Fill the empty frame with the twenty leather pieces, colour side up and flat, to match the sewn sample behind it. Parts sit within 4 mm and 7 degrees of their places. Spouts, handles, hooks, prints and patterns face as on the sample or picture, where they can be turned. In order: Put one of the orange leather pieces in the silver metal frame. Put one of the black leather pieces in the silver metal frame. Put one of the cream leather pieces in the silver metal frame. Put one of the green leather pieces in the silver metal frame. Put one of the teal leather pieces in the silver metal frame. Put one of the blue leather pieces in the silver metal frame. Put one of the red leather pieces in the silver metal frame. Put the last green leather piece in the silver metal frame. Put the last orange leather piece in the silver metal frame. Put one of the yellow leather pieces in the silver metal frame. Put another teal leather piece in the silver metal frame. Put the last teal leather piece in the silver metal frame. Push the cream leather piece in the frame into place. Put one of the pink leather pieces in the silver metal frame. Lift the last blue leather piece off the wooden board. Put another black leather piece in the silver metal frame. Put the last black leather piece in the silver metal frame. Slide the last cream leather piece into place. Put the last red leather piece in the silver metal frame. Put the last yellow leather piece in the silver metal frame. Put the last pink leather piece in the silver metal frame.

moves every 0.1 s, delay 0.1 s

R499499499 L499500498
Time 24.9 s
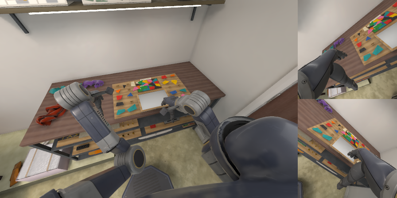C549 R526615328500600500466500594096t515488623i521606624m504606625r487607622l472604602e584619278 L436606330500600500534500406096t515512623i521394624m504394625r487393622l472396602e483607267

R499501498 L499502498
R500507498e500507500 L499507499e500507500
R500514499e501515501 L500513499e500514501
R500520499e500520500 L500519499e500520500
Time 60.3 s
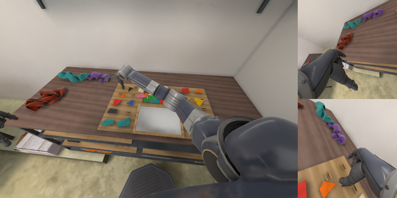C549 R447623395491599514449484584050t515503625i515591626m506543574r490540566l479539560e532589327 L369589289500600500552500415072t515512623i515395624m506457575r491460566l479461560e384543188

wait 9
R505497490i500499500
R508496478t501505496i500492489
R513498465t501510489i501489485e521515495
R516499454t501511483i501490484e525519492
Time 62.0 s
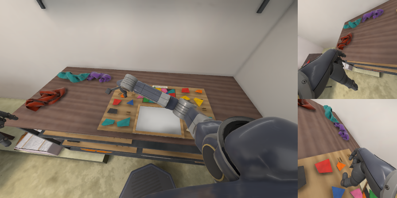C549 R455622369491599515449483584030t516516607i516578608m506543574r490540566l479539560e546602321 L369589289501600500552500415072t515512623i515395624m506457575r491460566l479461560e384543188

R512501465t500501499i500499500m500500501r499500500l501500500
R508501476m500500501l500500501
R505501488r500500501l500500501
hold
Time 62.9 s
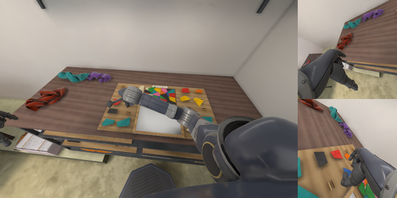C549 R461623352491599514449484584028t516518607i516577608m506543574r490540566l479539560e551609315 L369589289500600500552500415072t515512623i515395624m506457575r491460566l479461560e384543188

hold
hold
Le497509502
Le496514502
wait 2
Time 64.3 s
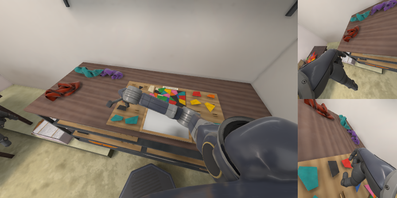C549 R461623352491599514449484584028t516518607i516577608m506543574r490540566l479539560e551609315 L369589289500600500552500415072t515512623i515395624m506457575r491460566l479461560e383547188

B500500570
B500500569
B500500564
B500500554
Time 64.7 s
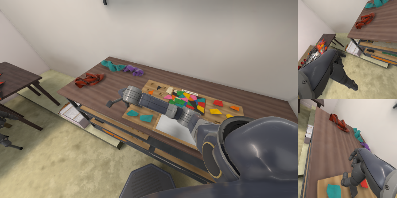C549 R461623352491599514449484584028t516518607i516577608m506543575r490540566l479539560e553609314 L369589289501600500552500415072t515512623i515395624m506457575r491460566l479461560e382547191

B500500542
B500500528
B500500513
hold
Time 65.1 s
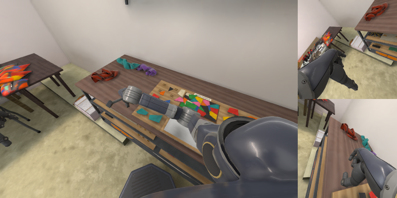C549 R461623352492599514449484584028t516518607i516577608m506543575r490540566l479539560e551609315 L369589289501600500552500415072t515512623i515395624m506457575r491460566l479461560e383547189

hold
B500500500
hold
hold
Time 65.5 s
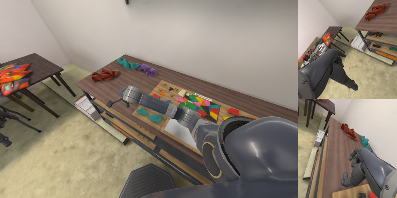C549 R461623352491599514449484584028t516518607i516577608m506543575r490540566l479539560e551609315 L369589289500600500552500415072t515512623i515395624m506457575r491460566l479461560e383547188

hold
hold
R511498505499496499500
R523498511499492498500
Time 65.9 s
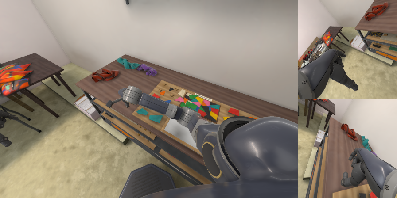C549 R462623353492599513447485583028t516518607i516577608m506543575r490540566l479539560e552609315 L369589289501600500552500415072t515512623i515395624m506457575r491460566l479461560e383547188

R536499518498487498500
R546501523496483498500e540496494
R554502528495481497500e542491494
R557504530495479497500e537489495
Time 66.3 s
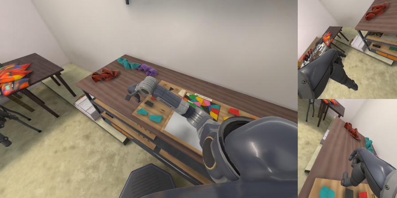C549 R478623361493599508431490572028t516517607i516577608m506543575r490540566l479539560e564608313 L369589289501600500552500415072t515512623i515395624m506457575r491460566l479461560e383547188

R558506530495477498500e530487497
R558507530495477498500e523485501
R558508530495478499500e515483506
R556510529495478499500e507481511
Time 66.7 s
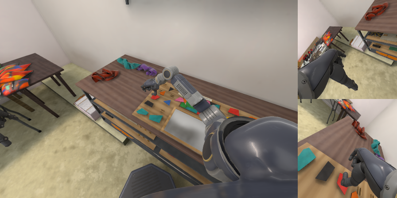C549 R506627377496600497409498542028t516517607i516577608m506543575r490540566l479539560e579601313 L368589289500600500552500415072t515512623i515395624m506457575r491460566l479461560e383547188

R550512526496479500500e500480515
R542514521496482500500e495480517
R529515514497487500500e492485514
R517514508499491500500e491491511
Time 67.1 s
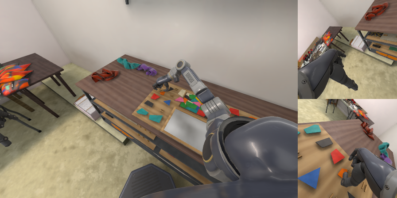C549 R524633386497599489402499517028t516517607i516577608m506543575r490540566l479539560e577593319 L368589289500600500552500415072t515512623i515395624m506457575r491460566l479461560e383547188

R508509503e494496507
R503503500500499500500
R501500499
hold
hold
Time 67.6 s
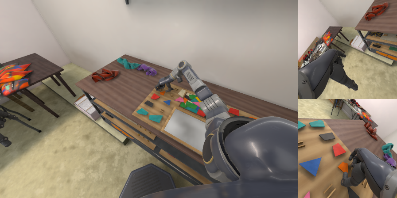C549 R526635387498599489401499513028t516517607i516577608m506543575r490540566l479539560e576592320 L368589289500600500552500415072t515512623i515395624m506457575r491460566l479461560e383547188

hold
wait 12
R500506499500500499500
R500512499
R500514499500499499500
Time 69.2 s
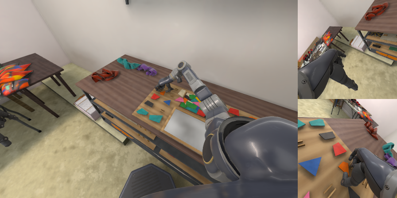C549 R526637387499599489401500513028t516517607i516577608m506543575r490540566l479539560e576592320 L368589289500600500552500415072t515512623i515395624m506457575r491460566l479461560e383547188

R501512499
R501508499
R501507499
R501507499
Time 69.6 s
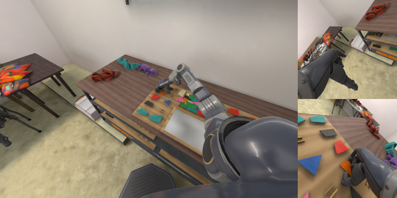C549 R526640388499599489401501513028t516518606i516577607m506543575r490540566l479539560e575593321 L368589289500600500552500415072t515512623i515395624m506457575r491460566l479461560e383547189

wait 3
Rt500499500
hold
Ri499499501
R501505498
R501503498
R501502499t500505500i500495500
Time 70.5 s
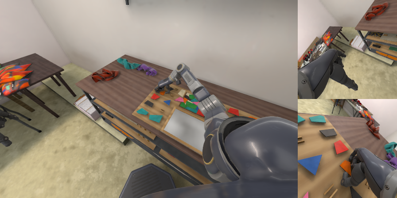C549 R526640388500599489401501512028t516517606i516576607m506543575r490540566l479539560e574593321 L368589290500600500552500415072t515512623i515395624m506457575r491460566l479461560e382547189

hold
Ri501495500
Rt501503500i501495500
hold
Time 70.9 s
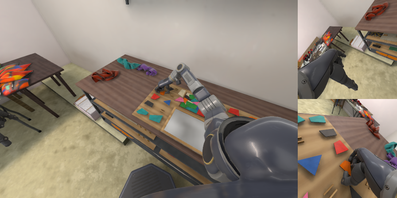C549 R526640387499599489401501513022t516521606i517572607m506543575r490540566l479539560e575593320 L368589289500600500552500415072t515512623i515395624m506457575r491460566l479461560e383547188

Rt500499500i500499500
Rm500500499r500500499l500500499
Rt501500500i500499500m500500498r500500498
Rl501500498
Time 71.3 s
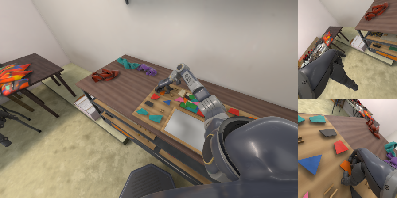C549 R526640387500599489401501512021t516521606i517570607m506543574r490540566l478539559e574593320 L368589289500600500552500415072t515512623i515395624m506457575r491460566l479461560e383547188

Rt500501500m500500498
R501500498
hold
R501499499
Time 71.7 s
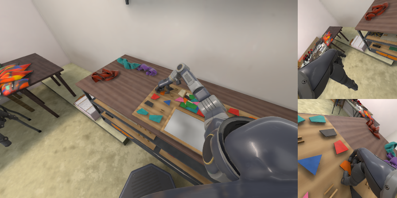C549 R526640387499599489401501512020t516521606i517570607m506544572r490540564l479539558e575593320 L368589289500600500552500415072t515512623i515395624m506457575r491460566l479461560e383547188

R501496499
R501492499r500501499
R501490499i500498500
R500489499
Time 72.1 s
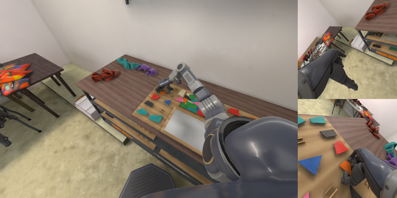C549 R526638387500599489401501512020t516521606i517569607m506543572r490540564l479539558e575593320 L368589289500600500552500415072t515512623i515395624m506457575r491460566l479461560e383547188

R500489499
R501489499
R501490499
R500493499
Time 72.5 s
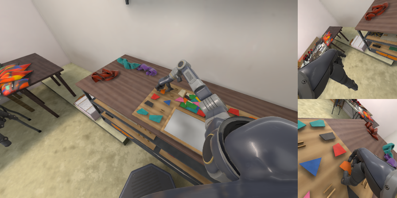C549 R526634387500599489401501513020t516521606i517569608m506543572r490541563l479539558e576592320 L368589289500600500552500415072t515512623i515395624m506457575r491460566l479461560e383547188

hold
hold
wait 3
R500500499
hold
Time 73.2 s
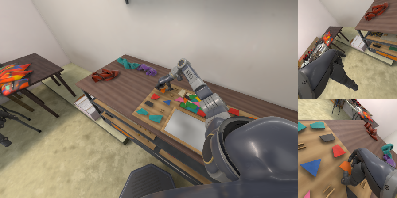C549 R526633387499599489401501513020t516521606i517569608m506543572r490541563l479539558e576591321 L368589289500600500552500415072t515512623i515395624m506457575r491460566l479461560e383547188

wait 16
R504492493500498500500 L501501499t500495502i500511502
R508484485500495500500e512496496 L501502499t500488501i500518498
R517483472499492500500 L501503499i500515496
R525486460499489500500 L500505499t500489499i500512487
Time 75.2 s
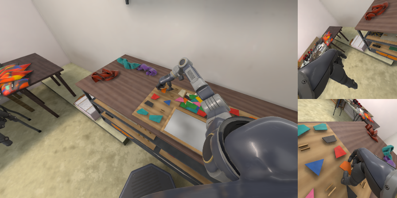C549 R529629382500599489400501507020t516521606i517569608m506543572r490541563l479539558e581591318 L369590289500600500552500415055t515504625i515410624m506457575r491460566l479461560e383547188

R529491451499487500500 L500506499t500490494i500505493
R532494446498486499500e525513470 L501506499t500488487i500504493
R533498445497485499500e530504468 L501507499t501488490i500502500
R533500445497485500500e537492466 L500507499t501487500i502512495m500500498r500500498l500500498
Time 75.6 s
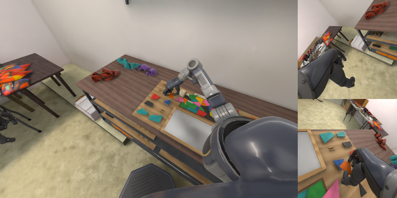C549 R540625364503599488400502491020t516521606i517569608m506543572r490541563l479539558e589596308 L368592289500600500552500415038t516491618i515418614m506457575r491460566l479461560e382549188

R533502445498486500500e540482463 L500506499t499501500i500501496m499500500r499500500l500500499
R533504444497486500500e539475461 L500506499t499501495i500498499
R533507444497485500500e536469461 L500507499t499494495i500504501m500500499r500500499l500500499
R532509446497486500500e531466461 L500507499t500503497i500498499m501500500r500500501l500500501
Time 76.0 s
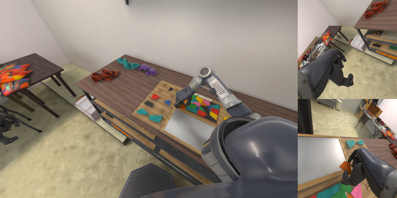C549 R554626341506599486405502470020t516521606i517569608m506543572r490541563l479539558e606590292 L368595289500600500552499415030t516485614i516422610m506457574r490460566l479461559e382550188

R529511452497488500500e522471466 L500506499t500500501i500503498m501500500r500500499l501500500
R525513459497489500500e516473472 L500505499t501493499i501508496m500500497r500500498l500499498
R517514471498491500500e510478484 L500504500t500501499i500499500m500500501r500500501l501500500
R511514482498494500500e504489493 L500502500t500504497i499494500r500500501l500500501
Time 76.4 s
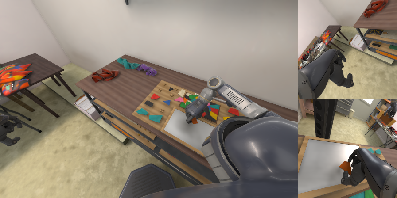C549 R567631320510598484412501452020t516521606i517569608m506543572r490541563l479539558e617577277 L368598289500600500552500415025t515481611i516427609m507457573r490460565l479461558e382552188

R505509492 Lm500500502
hold
hold
hold
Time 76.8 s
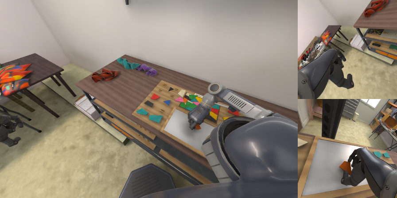C549 R570635315510598483415500447020t516521606i517569608m506543572r490541563l479539558e618574274 L368599290500600500552499415031t515485609i516421609m506457574r490460566l479461559e382552188

hold
hold
L499500498
hold
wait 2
